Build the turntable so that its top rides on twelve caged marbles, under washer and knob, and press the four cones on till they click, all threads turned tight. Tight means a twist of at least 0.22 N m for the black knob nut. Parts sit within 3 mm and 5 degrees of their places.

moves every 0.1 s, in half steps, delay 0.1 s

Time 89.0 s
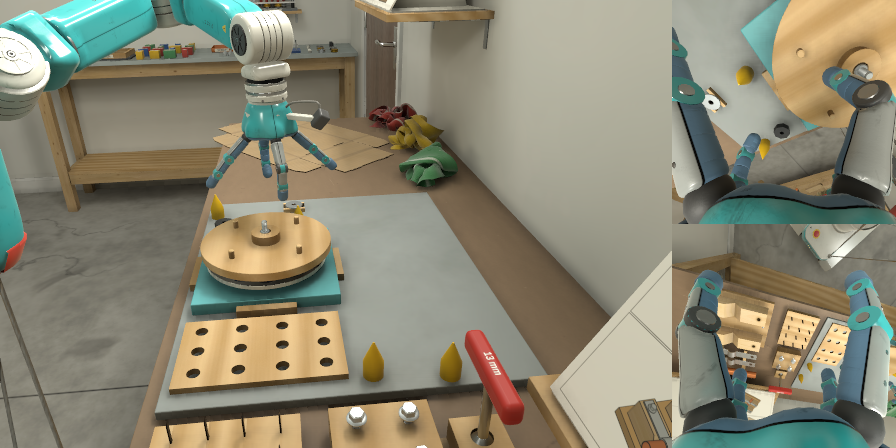C526 R430526298500600501539500592126t500427623i572500623m500572623r428500623e379485247 L471576440500600500532500405078t500550623i596500608m500458621r404500608e419506489

L505506578500516500500t500492499m500513490
L505506578500516500500t500492497m500505495
L505508576500514500500t500491494m500504496
L505512576502514500500t500489491m500503498
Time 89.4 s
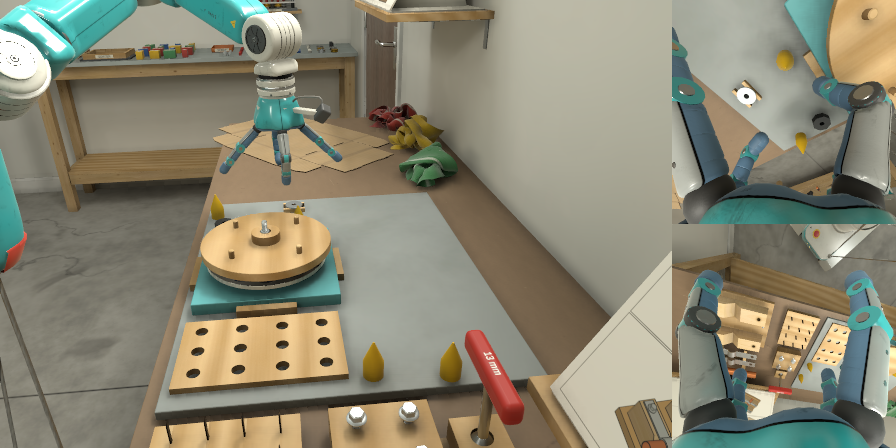C526 R430526298500600501539500592126t500427623i572500623m500572623r428500623e379485247 L472578455500600499522499403059t500541621i596500608m500469613r404500608e414499489

L505520572502514500500t500490494m500502499
L502536556500512500500t500494499i499500501m500507497r502500502
L502548538500510500500t500501500i499500500m500501500r499500500
L501544518t500500496
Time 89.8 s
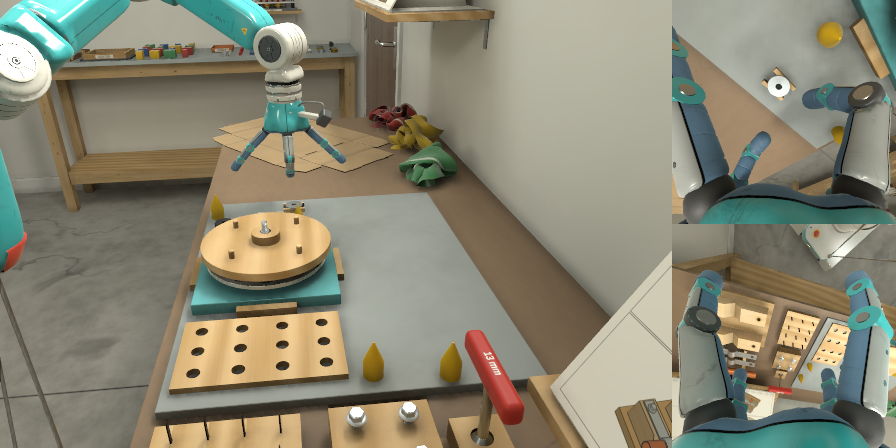C526 R430526298500600501539500592126t500427623i572500623m500572623r428500623e379485247 L473584469500600500513500401043t500530615i596500609m500473610r404500609e411497489

L500534506t500499496
L498518500t500499499i502500498m500501499
Lt500497500i501500499m500507497r501500501
Lt500501500i504500497m500501500r499500499
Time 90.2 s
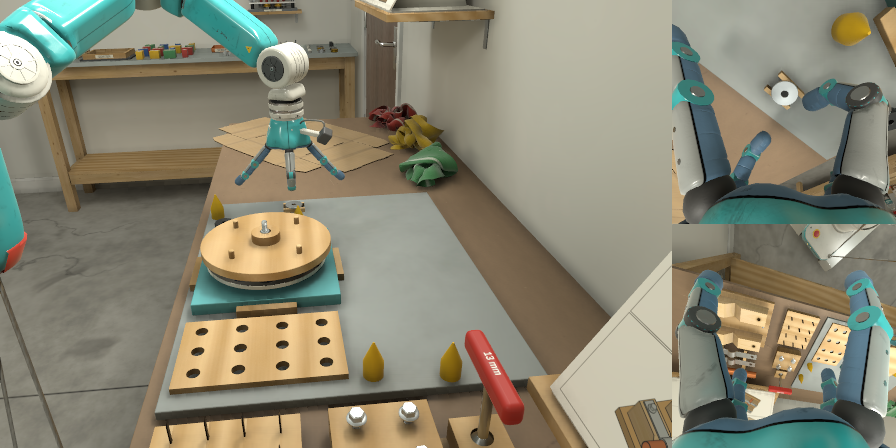C526 R430526298500600501539500592126t500427623i572500623m500572623r428500623e379485247 L473591470500600500512500401043t500530612i593500612m500473610r405500610e414501489

Lt500497498i503500498m500503499r500500499
L500500500t500500499m500495502r498500498
L500522498i503500497
L502544498i502500498r498500498
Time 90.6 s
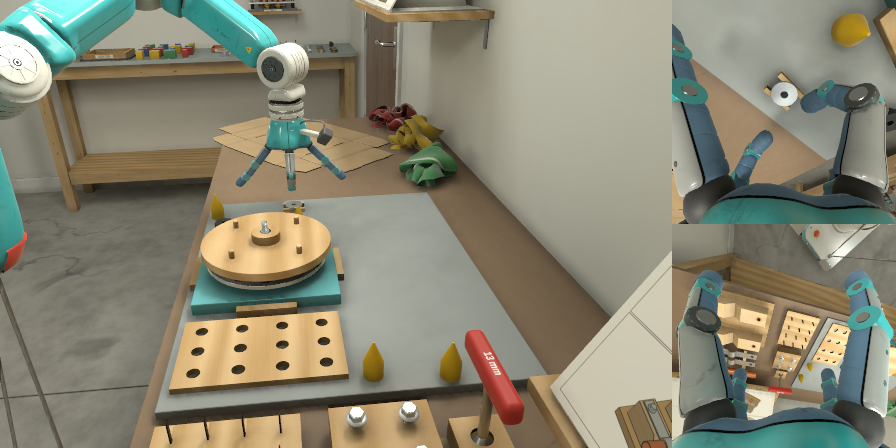C526 R430526298500600501539500592126t500427623i572500623m500572623r428500623e379485247 L474592470500600500512500401041t500528611i594500610m500474610r406500611e414501490

L502550498r497500497
L500544500
L498526500r498500498
hold
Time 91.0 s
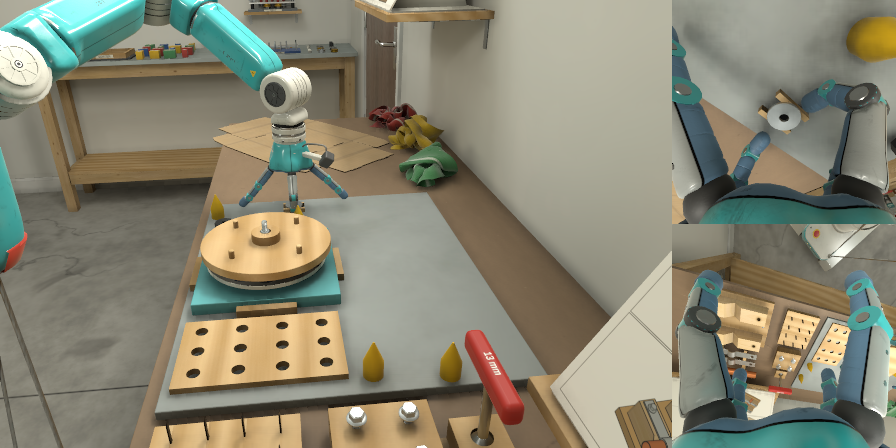C526 R430526298500600501539500592126t500427623i572500623m500572623r428500623e379485247 L474602469500600500512500401044t500529611i596500609m500471611r406500611e417507490

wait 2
Lt500494500m500508500r497500497
Lt500490500m500512500
Lt500488500m500512500
Lt500498499i499500501m500503498r497500497
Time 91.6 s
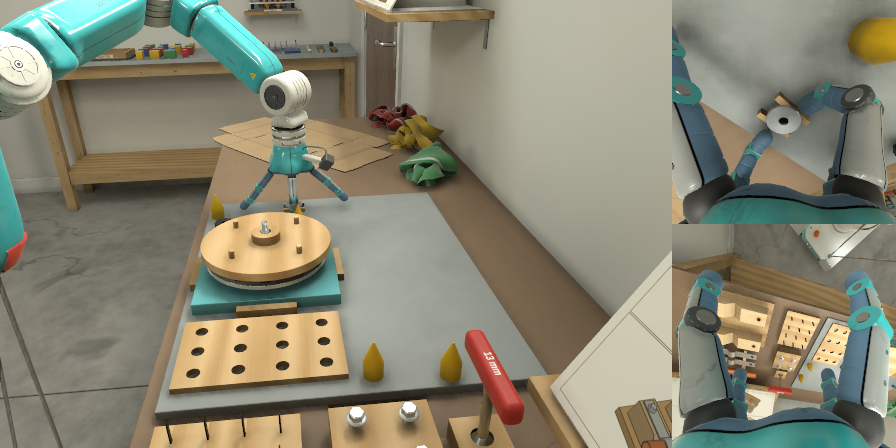C526 R430526298500600501539500592126t500427623i572500623m500572623r428500623e379485247 L474602469500600500512500401033t500524611i596500608m500477611r407500612e418508491

Lt500498498i495500504m500503496r500500499
Lm500504496r502500502
L498492502t500497499i495500504m500504498r503500502
L498478502i495500504r502500502
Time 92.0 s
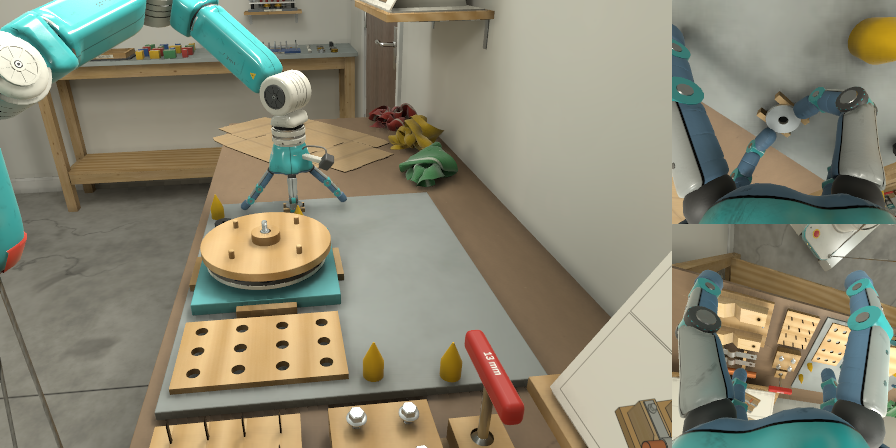C526 R430526298500600501539500592126t500427623i572500623m500572623r428500623e379485247 L474602469500600500512500401027t500521610i592500612m500480610r410500614e417507490

L500462500500498500500i495500504m500504499r502500501
L500450498500494500500t500497498i494500504r504500502
L498442498500486500500t500496498i494500504m500505498r504500503
L498438494500480500500i495500503r505500503
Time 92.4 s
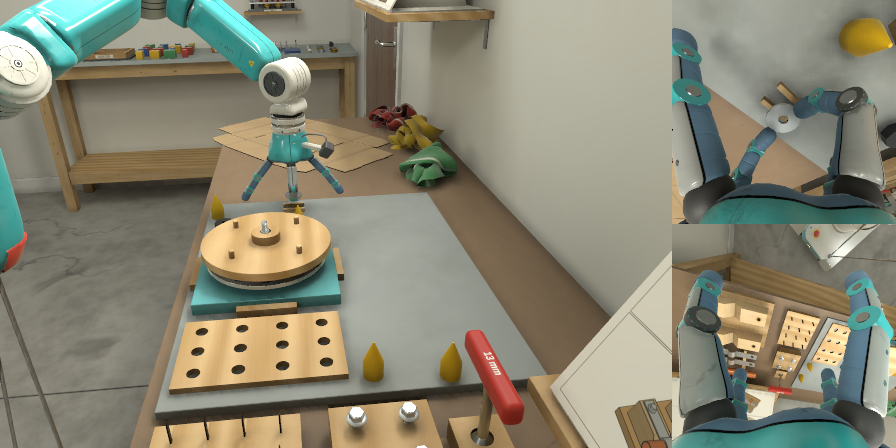C526 R430526298500600500539500592126t500427623i572500623m500572623r428500623e379485247 L474595469500600500514500401027t500520611i587500616m500480611r413500616e416503490

L497442482500476500500i495500503
L494452464500474500500r501500500
L493466449498470500500r502500501
L494474441498468500500
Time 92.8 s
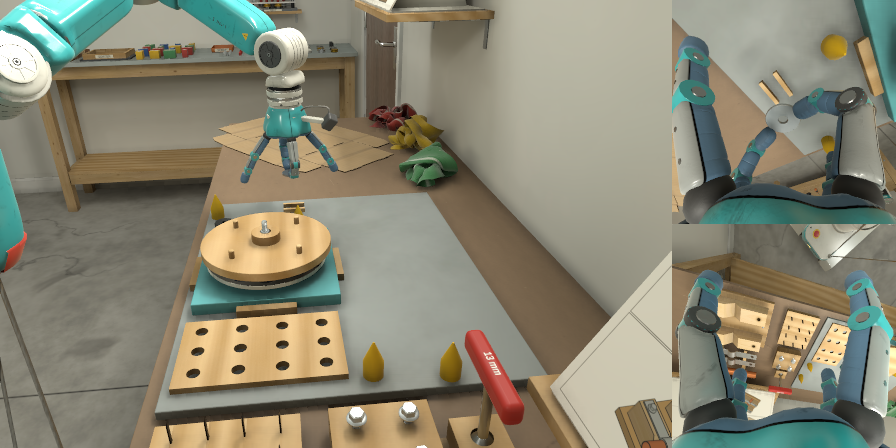C526 R430526298500600500539500592126t500427623i572500623m500572623r428500623e379485247 L473584465500600500531500405027t500520611i581500619m500480611r418500619e413498489

L494480437500466500500i499500500r503500502
L494484437500466500500
L494486437500466500500
L494486437498464500500
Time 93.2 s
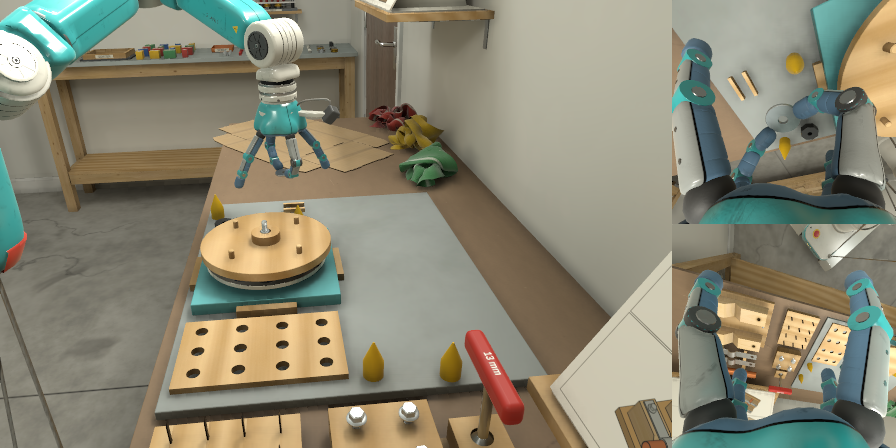C526 R430526298500600500539500592126t500427623i572500623m500572623r428500623e379485247 L472579452500600500553500415027t500520611i580500620m500480611r420500620e415501489

L494486439498464500500
L492486439500464500500
L494486437500464500500
L494486435500464500500e541538489
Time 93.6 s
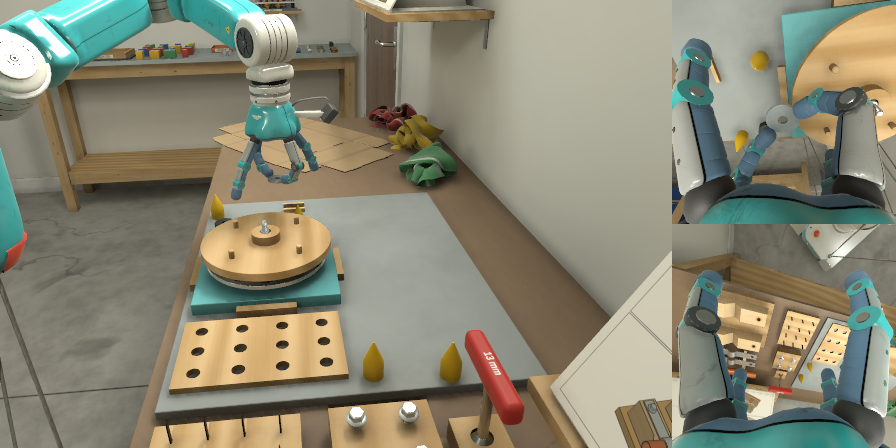C526 R430526298500600500539500592126t500427623i572500623m500572623r428500623e379485247 L471577437500600500576500435027t500520611i580500620m500480611r421500620e423510489

L494486437500466500500
L492484437500468500500
L492486441498468500500
L493490445498470500500
